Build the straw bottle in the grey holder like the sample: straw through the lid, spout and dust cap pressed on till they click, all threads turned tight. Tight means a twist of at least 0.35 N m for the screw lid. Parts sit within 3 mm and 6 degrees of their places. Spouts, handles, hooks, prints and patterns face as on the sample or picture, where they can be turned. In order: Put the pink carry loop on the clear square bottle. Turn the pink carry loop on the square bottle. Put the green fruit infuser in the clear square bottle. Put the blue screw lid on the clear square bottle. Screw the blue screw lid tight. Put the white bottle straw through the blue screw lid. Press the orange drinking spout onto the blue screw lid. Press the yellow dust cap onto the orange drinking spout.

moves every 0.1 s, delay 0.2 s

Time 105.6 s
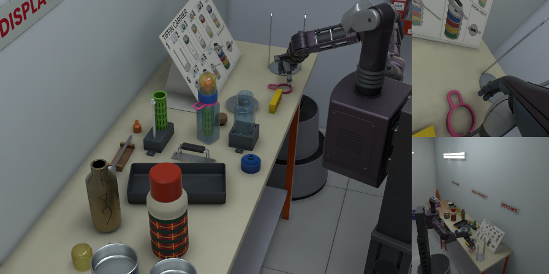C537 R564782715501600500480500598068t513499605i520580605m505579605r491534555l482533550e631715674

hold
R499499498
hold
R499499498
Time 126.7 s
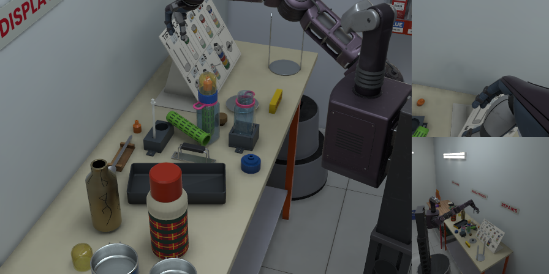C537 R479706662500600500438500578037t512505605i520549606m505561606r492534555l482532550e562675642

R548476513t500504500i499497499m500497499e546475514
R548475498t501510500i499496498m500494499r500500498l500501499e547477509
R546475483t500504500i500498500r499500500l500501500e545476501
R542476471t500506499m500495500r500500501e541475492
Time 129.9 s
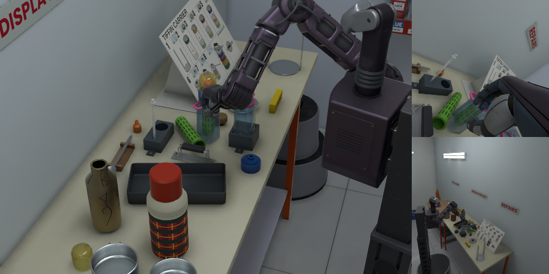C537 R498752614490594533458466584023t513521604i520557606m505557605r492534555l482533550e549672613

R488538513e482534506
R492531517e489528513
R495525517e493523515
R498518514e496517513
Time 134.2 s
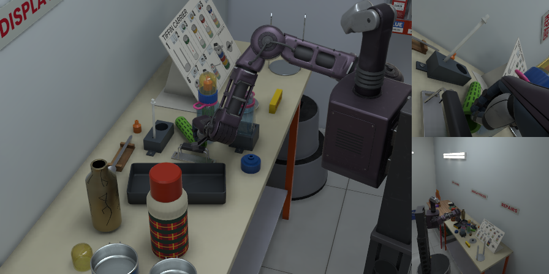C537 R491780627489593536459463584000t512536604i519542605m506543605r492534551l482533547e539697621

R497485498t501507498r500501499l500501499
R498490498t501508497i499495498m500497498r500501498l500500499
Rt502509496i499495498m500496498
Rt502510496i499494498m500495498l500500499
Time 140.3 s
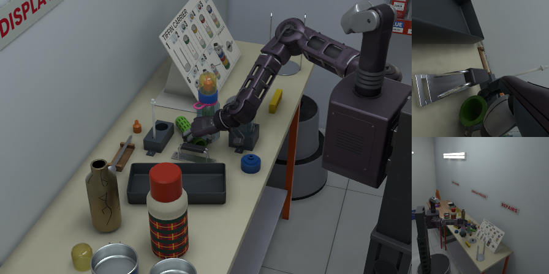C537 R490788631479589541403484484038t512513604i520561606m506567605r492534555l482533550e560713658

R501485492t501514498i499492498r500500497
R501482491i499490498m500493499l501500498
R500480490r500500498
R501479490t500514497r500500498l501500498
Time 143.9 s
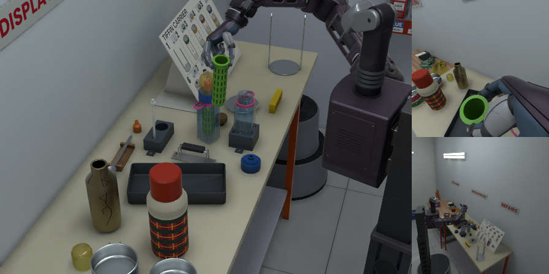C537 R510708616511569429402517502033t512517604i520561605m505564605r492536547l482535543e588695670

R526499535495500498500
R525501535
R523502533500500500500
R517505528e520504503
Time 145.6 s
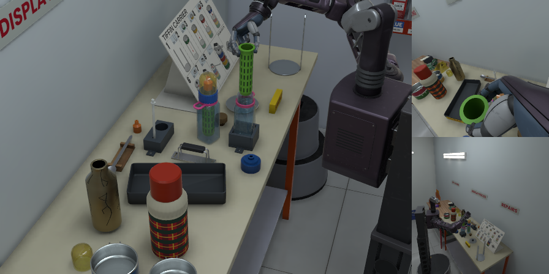C537 R526716640512563423402519501033t512517604i520561605m505564605r492536547l482535543e607706676

R500524499
R500533499
R500539498
R500538498e506513501
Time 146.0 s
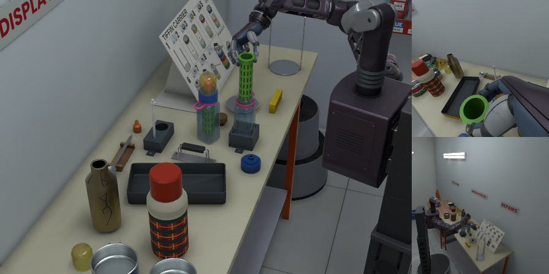C537 R525724640511563423402519501033t512517604i520561605m505564605r492536547l482535543e608709676

R500533499e504510501
R500525499e503509500
R500520499e502508500
R500515498e501506501
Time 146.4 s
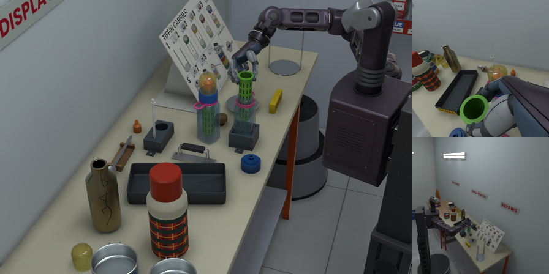C537 R525740640511563423402519501033t512517604i520561605m505564605r492536547l482535543e610715677

R500509499e501503500
R500505498
hold
hold
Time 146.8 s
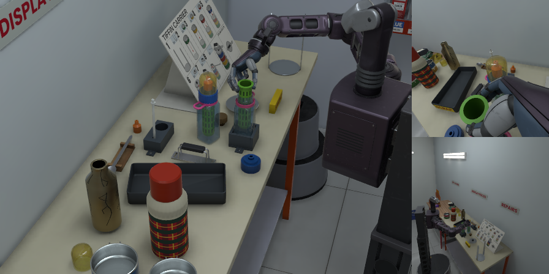C537 R525745640511563423402519501033t512517604i520561605m505564605r492536547l482535543e610717677

R500499499
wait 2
R500499498507502500500t501510498i499493498m500496499
R500499498514504500500t500503500i499497500m500499500
R501498497517504501500t500499500i500501500m500501500
R501499497518504501500t500497500i500503500m500503500
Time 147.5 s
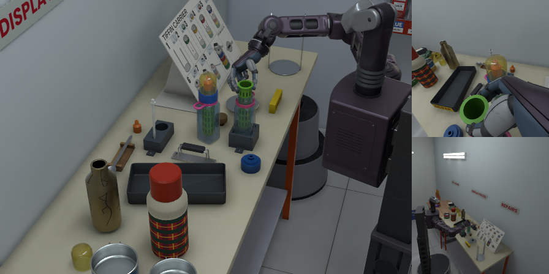C537 R525745640510568427402519504033t512516604i520561605m505564605r492536547l482535543e611715677

R501499497518504501500i500503500m500503500
R500499497518505500500m500501500
R500499496518505500500m500498500
R500500496518504501500m500498500
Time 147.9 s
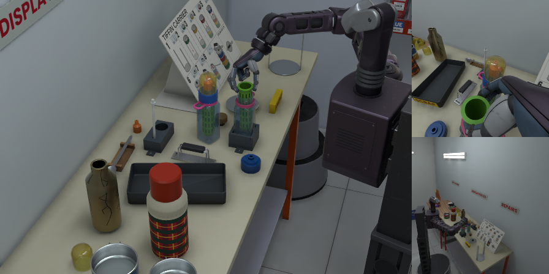C537 R526745640506584446402516515039t512514604i520564606m505567605r492536547l482535543e611710676

R500500496518504501500e494487498
R501501496517504500500e492488498
R501501496517504500500e491488498
R500501496518504501500
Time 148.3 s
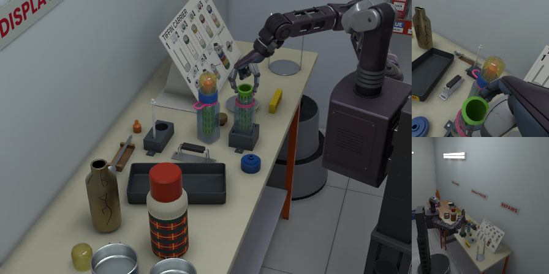C537 R526746640502595469404510525039t512513604i520565606m505565605r492536547l482535543e608705676

R500501496518504501500
R500501495517504501500e484487496
R499501497510503500500
R499500498504501500500
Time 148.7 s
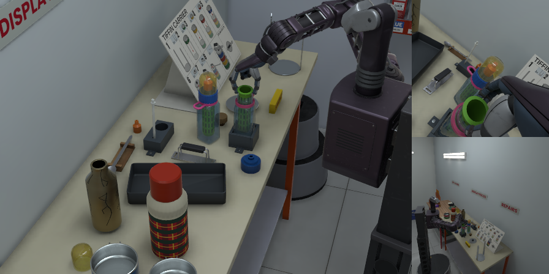C537 R526746640500600494405502532039t512513604i520565606m505565605r492536547l482535543e602700674

hold
hold
hold
hold
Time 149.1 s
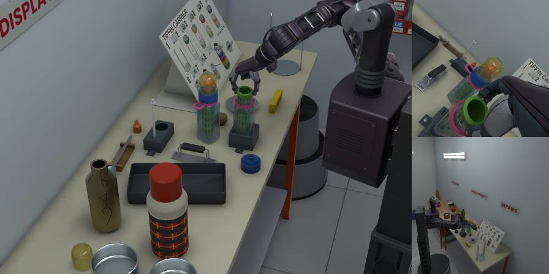C537 R526747640500600500406500533039t512513604i520565606m505565605r492536547l482535543e601699674

hold
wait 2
Rt501491500i500509500m500508500r500499503l500500502
R500500498t501490500l500499503
Rt501493500r500498506l500498505
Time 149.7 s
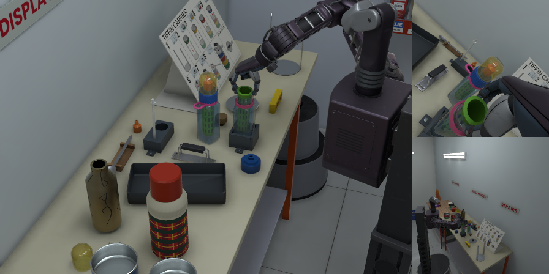C537 R525747639500600500406500533043t512511605i520567606m505566605r492536547l482535543e601699674

Rt500498500r500500503l500499502
R500501499r500500503l500500501
R500503499r500500502l501500501
R500503499l500500501
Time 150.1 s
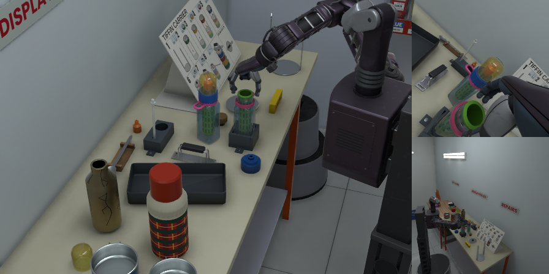C537 R526747639500600500406500533056t513505605i520574606m505573605r492535552l482533547e601699674

R499502499r500500502l500500501
Rr500500501l500500501
R500501498l500500501
Rr500499501l500500501
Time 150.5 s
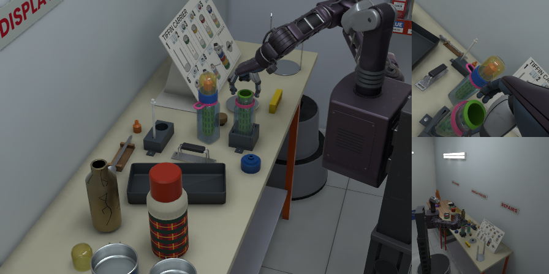C537 R525748639500600500406500533056t512505605i520574606m505573605r492535555l482533548e601700674

Rl500500501
R500499499
Rl501500501
hold
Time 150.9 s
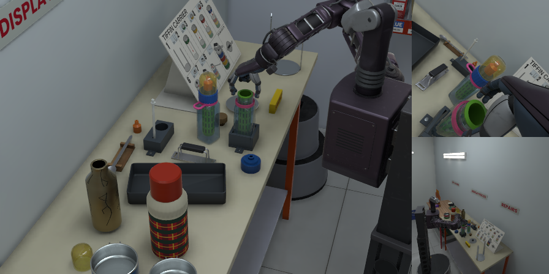C537 R525748639500600500406500533056t512505605i520574606m505573605r492534556l482533549e601700674

hold
R501484489500503500500t500494500i500507500m500507501e497478494
R502470477500506500500t500487500i500513500m500514501e491456485
R504470460500509500500e480443474
R506481449500512500500e470441464
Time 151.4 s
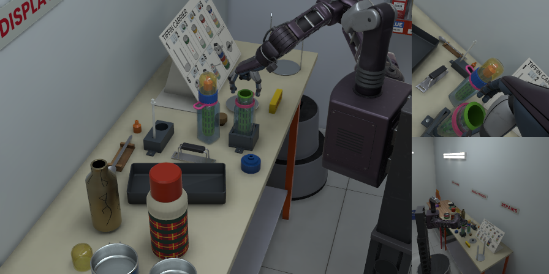C537 R526742635500600500407500537068t512499605i520581606m505580606r492534556l482533550e599691671

R506501448500515499500e460446455
R505521453500515499500e452456448
R504539466500515500500e448474449
R503550478500515500500e445496456
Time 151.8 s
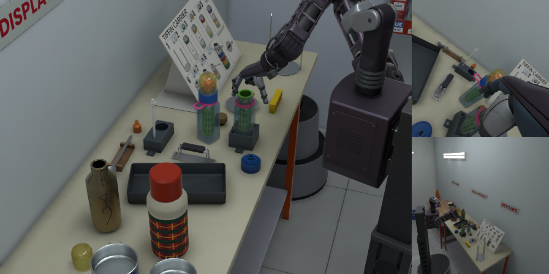C537 R528742615500600500416500554080t512492604i520586605m505587606r492534556l482533550e582669653

R502555487499515500500e445514464
R500556492499515500500e447529472
R500552495500514500500e454538481
R500545497500512500500e465539488
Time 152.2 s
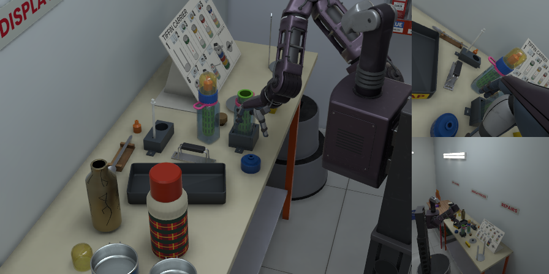C537 R529764609500600500430500571080t512492604i520586605m505587606r492534556l482533550e560673638

R500527498
hold
R501500499
hold
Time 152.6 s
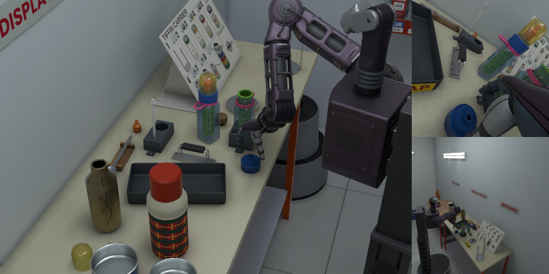C537 R529776608500600500438500578080t512492604i520586605m505587606r492534556l482533550e550683635

hold
R500509499t500507500i500495500m500496499
R501519499
R501521499t500506500i500495500m500496500
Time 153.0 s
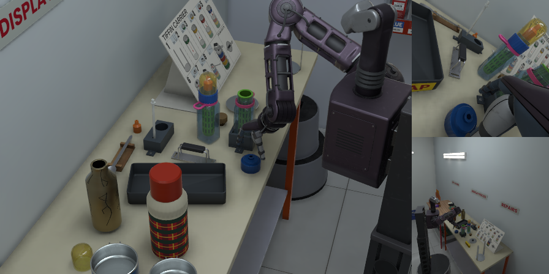C537 R529777608500600500437500578079t513493604i520585605m505586606r492534556l482533550e550685635

R500518499t500505500i500495500m500494500
R500515499t500506500i500495500
R500512499t500506500i500495500m500495500e496516503
R500508499t500506500i500495500m500495500
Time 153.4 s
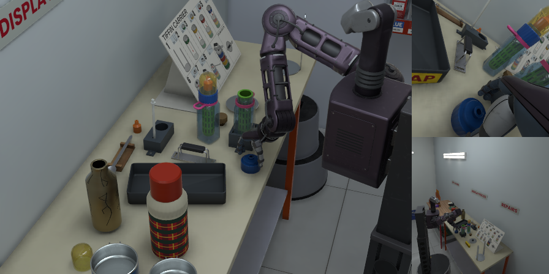C537 R529785608500600500437500578064t513502604i520578605m505579605r492534556l482533550e546692634

R500505499t500506500i500495500m500495500
R500503499t500505500i500495500m500495500
Rt500500501i499500500m500495500
Rt500506500i500498500m500498500
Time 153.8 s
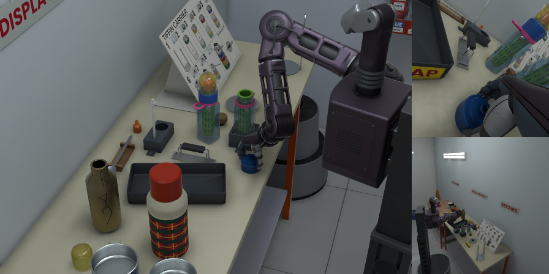C537 R529788608500600500437500578054t513507604i520573605m505574605r492534556l482533550e545696635

Rt501516499i499493500m500495500r500500498l500500499
Rt502526496i499489500m500491499l500500498
R500492500500498500500t502526495i499487499m500488498r500500497
R500476500500494500500i499486499m500487498l501500498
R499465500500490500500r500500498l501500498
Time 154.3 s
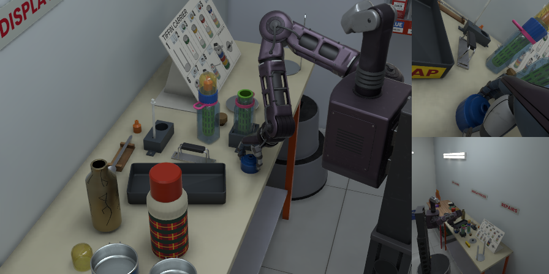C537 R529787608500600500437500577051t513509604i520573605m505573605r492533554l482533548e546695636

R499461500500485500500r500500498e525461508
R497462501500482500500r500500498l500500498
R495463502500481500500e535471519
R493464504500482500500r500500498l500500498e538479524
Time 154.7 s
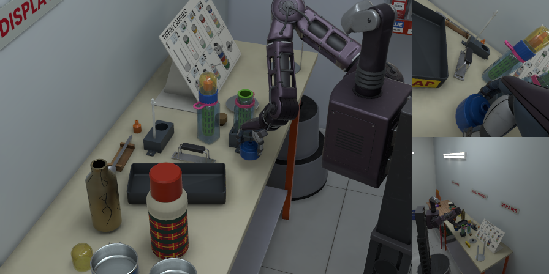C537 R528772609500600500423500563051t513509604i520572605m505573605r492533551l483533546e556680640

R491464506500482500500
R489465508500482500500
R486466509500482500500t501524496r500501498l500501499
R484468510500481500500
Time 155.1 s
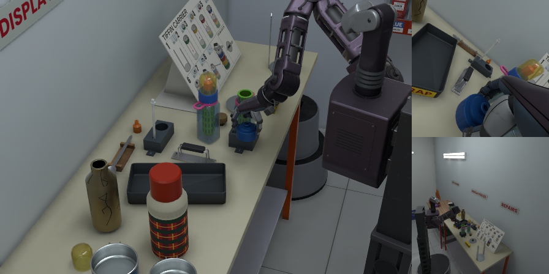C537 R525757611500600500409500541051t513509604i520572605m505573605r492533549l482533544e572671648

R482471512500481500500e529498516
R482471515501481500500e526506520
R484471517501482500500e523510520
R488470518500482500500r499501499l500501499e524508516
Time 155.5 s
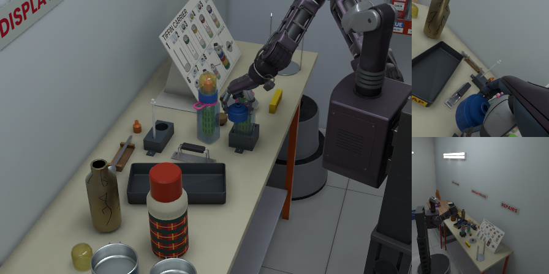C537 R518744617500600500401500515051t513509604i520572605m505573605r492534548l482534543e585669654

R494469518500481501500
R500469519500481501500
R506470519501481500500
R511473520501481500500
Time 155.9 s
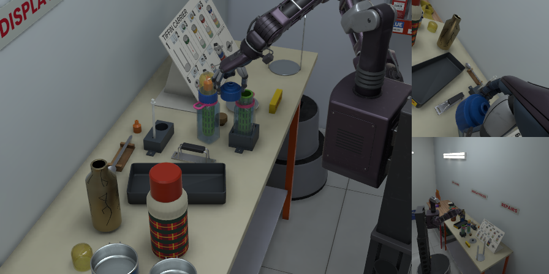C537 R515731625500600499401499489051t513509604i520572605m505573605r491535547l482535543e595673661

R516475520501481500500
R518485520500481500500
R518501519500481500500
R515517516501481499500
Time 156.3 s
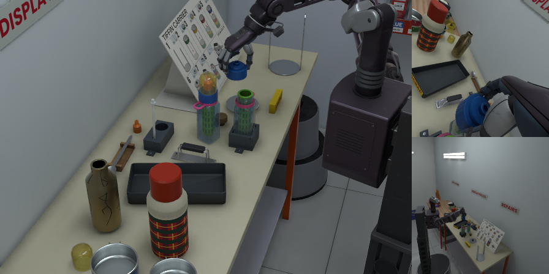C537 R521722634499600500407499463051t513509604i520572605m505573605r491535547l482535543e604680667

R509529510501482499500e504522510
R504535505500482500500e499520508
R502536502500482500500
R501528500501476500500
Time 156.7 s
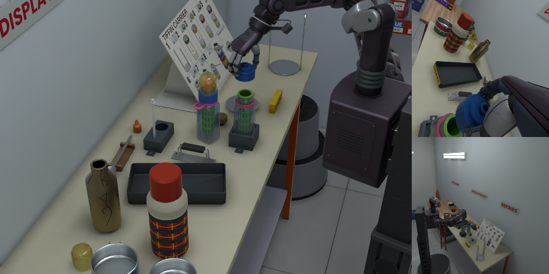C537 R525732639500600499420500440051t513509604i520572605m505573605r491535547l482535543e606690672

R501514499501467500500
R500504498500459500500e473510499
R499500498500456500500e469505496
R499499498500459500500
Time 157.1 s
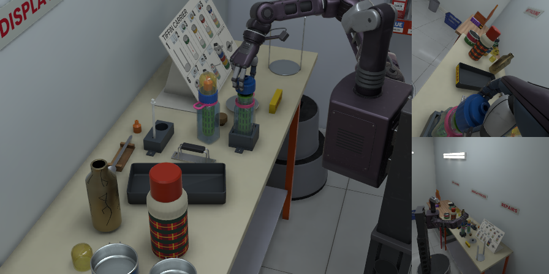C537 R526740640500600500453500412051t513509604i520572605m505573605r491535547l482535543e599697673

R500500498500465500500e472491490
R500500498500469500500e474465480
R500499499501477501500e480456476
R500498499
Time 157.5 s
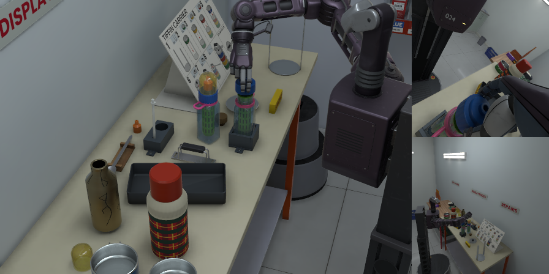C537 R526740639501600499505499400051t513509604i520572605m505573605r491535547l482535543e586692668

hold
hold
hold
R500502499
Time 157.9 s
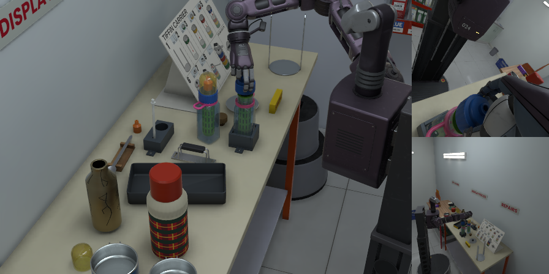C537 R526740639500600500514500401051t513509604i520572605m505573605r491535547l482535543e584685665

R500505499501500499500
R501508499
R500510499
R500510499
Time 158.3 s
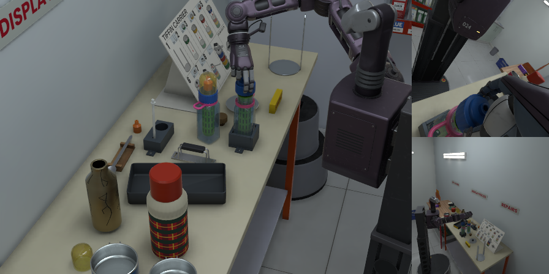C537 R526742640500600500514500401051t513509604i520572605m505573605r491535547l482535543e583686665

R500509499
R500509498
R501509498
R501507499
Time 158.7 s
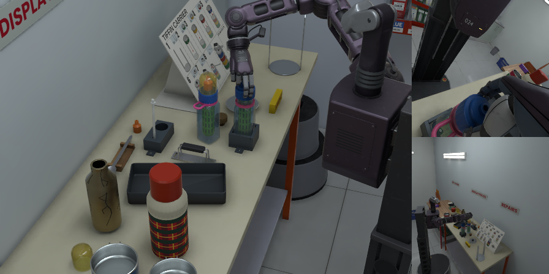C537 R525746640500600500514500401051t513509604i520572605m505573605r491535547l482535543e583688666

R500505499
R500504498
Rt502525496i497486499m501488498r500501500
hold
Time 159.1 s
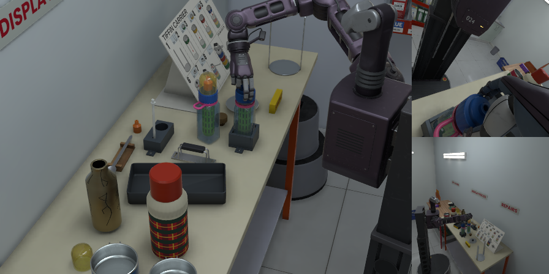C537 R526748640500600500514500401051t513509604i520572605m505572605r491535547l482535543e583689666

hold
R500502499500506500500
R500501500500515500500t502525496i498488499m501490499e515508509
R500501500500530500500e528512514
R500501500500543500500e538514516
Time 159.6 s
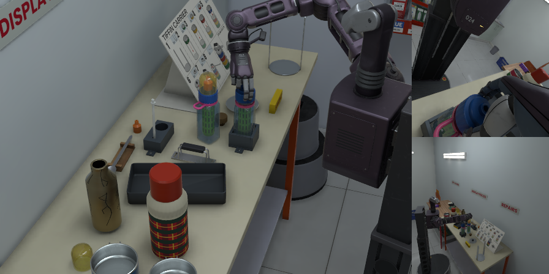C537 R526748639500600500509500400051t512508605i520571605m505572605r491536547l482535543e585690668

R500501499500551500500t503524496
R500502499500551500500t503523496e538500507
R500502499500551500500e533495503
R500501499500550501500
